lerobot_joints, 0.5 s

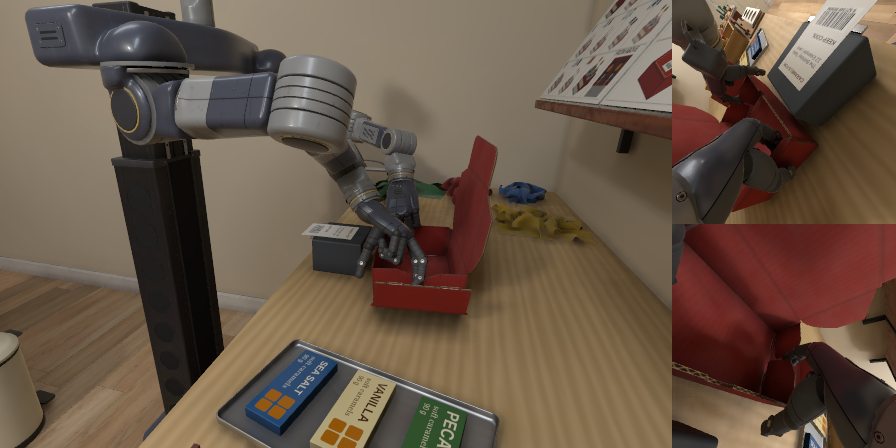R joints 12 90 -113 105 50 -98 99, 440 -102 54, -3 -41 -91, 99 -14 3, 93, tips 15 -7 124, 24 101 125, 6 101 125, -10 40 63, -22 40 57. L joints 53 74 -98 103 84 -56 -49, 442 119 38, 24 11 -96, 2 99 12, 8, tips 16 -34 124, 23 -58 125, 6 -58 124, -10 -41 58, -22 -40 55. Torso joints 532. Base. Camera 525 -714 378, -27 90 -34, 96 28 -1
{"right_j1.pos": 12.2, "right_j2.pos": 89.9, "right_j3.pos": -113.4, "right_j4.pos": 104.7, "right_j5.pos": 50.4, "right_j6.pos": -98.1, "right_j7.pos": 98.7, "right_grip.pos": 97, "right_thumb_x.pos": 14.9, "right_thumb_y.pos": -6.6, "right_thumb_z.pos": 124.1, "right_index_x.pos": 23.7, "right_index_y.pos": 101.1, "right_index_z.pos": 125.0, "right_middle_x.pos": 6.5, "right_middle_y.pos": 101.2, "right_middle_z.pos": 125.0, "right_ring_x.pos": -9.9, "right_ring_y.pos": 40.0, "right_ring_z.pos": 63.2, "right_little_x.pos": -21.9, "right_little_y.pos": 39.7, "right_little_z.pos": 57.1, "left_j1.pos": 53.3, "left_j2.pos": 73.6, "left_j3.pos": -98.1, "left_j4.pos": 103.0, "left_j5.pos": 84.5, "left_j6.pos": -55.8, "left_j7.pos": -49.4, "left_grip.pos": 9, "left_thumb_x.pos": 15.9, "left_thumb_y.pos": -34.4, "left_thumb_z.pos": 124.4, "left_index_x.pos": 23.4, "left_index_y.pos": -57.7, "left_index_z.pos": 125.3, "left_middle_x.pos": 6.4, "left_middle_y.pos": -57.6, "left_middle_z.pos": 124.3, "left_ring_x.pos": -10.3, "left_ring_y.pos": -41.4, "left_ring_z.pos": 58.3, "left_little_x.pos": -22.0, "left_little_y.pos": -40.4, "left_little_z.pos": 55.1, "t1.pos": 531.8, "forward.pos": 0.0, "left.pos": 0.0, "turn_left.pos": 0.0}

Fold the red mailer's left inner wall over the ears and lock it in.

{"right_j1.pos": 12.7, "right_j2.pos": 92.7, "right_j3.pos": -111.1, "right_j4.pos": 106.4, "right_j5.pos": 53.3, "right_j6.pos": -99.4, "right_j7.pos": 97.8, "right_grip.pos": 100, "right_thumb_x.pos": 14.9, "right_thumb_y.pos": -12.7, "right_thumb_z.pos": 123.1, "right_index_x.pos": 23.7, "right_index_y.pos": 105.1, "right_index_z.pos": 124.0, "right_middle_x.pos": 6.3, "right_middle_y.pos": 109.2, "right_middle_z.pos": 125.4, "right_ring_x.pos": -9.9, "right_ring_y.pos": 40.0, "right_ring_z.pos": 66.1, "right_little_x.pos": -20.9, "right_little_y.pos": 38.7, "right_little_z.pos": 59.7, "left_j1.pos": 53.3, "left_j2.pos": 73.5, "left_j3.pos": -98.2, "left_j4.pos": 102.7, "left_j5.pos": 84.9, "left_j6.pos": -56.0, "left_j7.pos": -49.8, "left_grip.pos": 4, "left_thumb_x.pos": 15.5, "left_thumb_y.pos": -38.2, "left_thumb_z.pos": 123.5, "left_index_x.pos": 23.1, "left_index_y.pos": -56.0, "left_index_z.pos": 124.6, "left_middle_x.pos": 6.4, "left_middle_y.pos": -57.7, "left_middle_z.pos": 124.3, "left_ring_x.pos": -10.3, "left_ring_y.pos": -41.0, "left_ring_z.pos": 61.2, "left_little_x.pos": -20.7, "left_little_y.pos": -39.9, "left_little_z.pos": 54.2, "t1.pos": 529.4, "forward.pos": 0.0, "left.pos": -0.1, "turn_left.pos": 0.0}
